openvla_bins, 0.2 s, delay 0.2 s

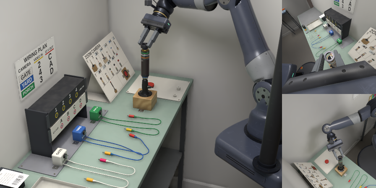R 17 -204 1660, -47 86 -20, -79 -30 54, 34. Camera 912, 0 -87 -49

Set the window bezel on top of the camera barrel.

128 129 128 128 128 128 68
